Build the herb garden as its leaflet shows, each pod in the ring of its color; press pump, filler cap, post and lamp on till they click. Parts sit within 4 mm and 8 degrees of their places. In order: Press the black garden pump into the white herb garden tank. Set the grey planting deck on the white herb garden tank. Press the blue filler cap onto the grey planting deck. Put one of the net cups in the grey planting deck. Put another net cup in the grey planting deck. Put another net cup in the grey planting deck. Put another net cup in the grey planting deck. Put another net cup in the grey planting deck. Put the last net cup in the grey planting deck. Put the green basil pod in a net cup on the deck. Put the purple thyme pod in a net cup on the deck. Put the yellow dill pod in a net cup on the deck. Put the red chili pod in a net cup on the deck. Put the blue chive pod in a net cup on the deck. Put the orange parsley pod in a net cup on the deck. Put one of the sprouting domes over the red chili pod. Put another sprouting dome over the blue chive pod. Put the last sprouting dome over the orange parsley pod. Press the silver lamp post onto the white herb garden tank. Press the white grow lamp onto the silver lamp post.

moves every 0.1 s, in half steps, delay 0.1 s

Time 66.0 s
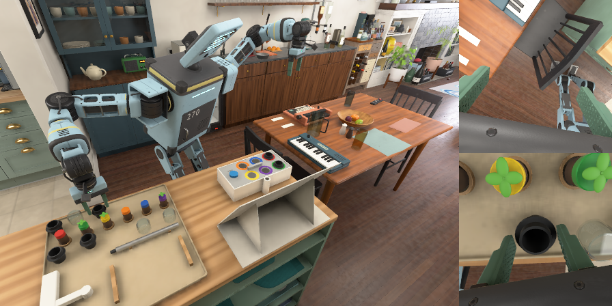C536 R377677399500600500423500436052e338598460 L594594576500600500442500419110e543556630

R500500500500500500460
R500500500500500500490
R503482501500500500490e498504505
R505452502500500500490e496498511
R521432507e499490507
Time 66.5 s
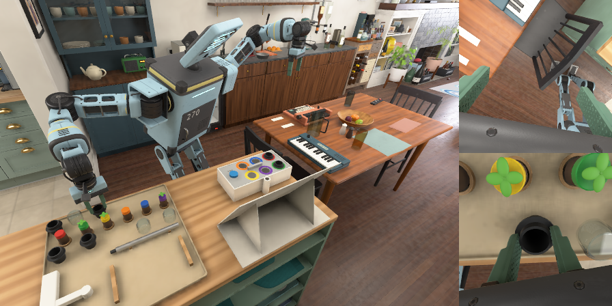C536 R378676399500600500423500436037e337598461 L594594575500600500442500419110e543556630

R550430516e503488496
R576442523500498500500e508492480
R591458527e513498467
R596474529502498499500e519502456
R600482532e527508445
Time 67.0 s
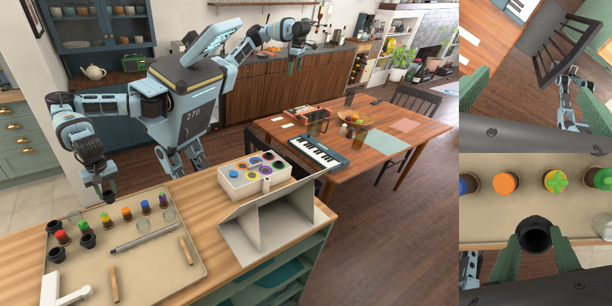C536 R392660403500600499424499435037e338596459 L594594576500600500442500419110e543555631

R600484532
R602488533
R602490533500498500500
R602490533
R600492532502498499500
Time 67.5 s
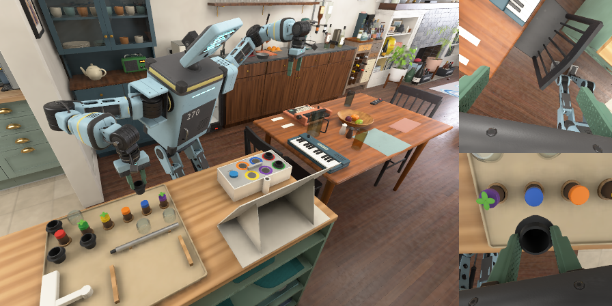C536 R420656412499600499425499434037e348598441 L594594576500600500442500419110e543556630

R600494532
R602492533501498497500
R602492533499498498500
R602494533
R602494531500498500500
